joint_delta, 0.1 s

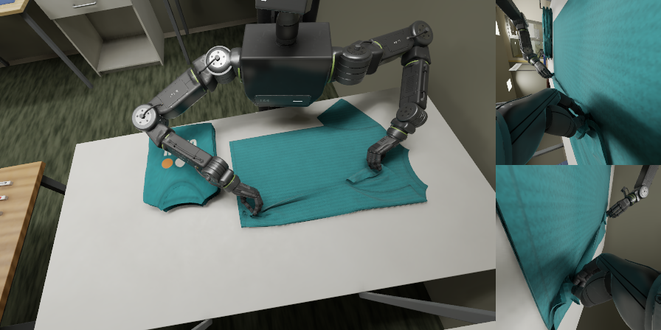R joints 64 57 -85 119 65 -27 -60, 488 -87 29, 72 18 -67, -29 95 -7, 0, tips 13 38 102, 17 51 105, 3 51 105, -10 45 103, -23 46 92. L joints 100 133 -123 138 103 -36 -108, 290 361 30, 65 15 -74, -17 98 5, 0, tips 17 -45 100, 19 -55 106, 4 -41 101, -10 -44 102, -23 -45 92. Torso joints 635. Base. Camera 695 -20 815, -44 -11 -89, -9 99 -8

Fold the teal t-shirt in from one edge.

R500498500498500500499500t505529481i500478490m501489495r500501500l500500500 L501500500497503498496500t502476482i498527488m501502498r500500500l500500500 B500500500
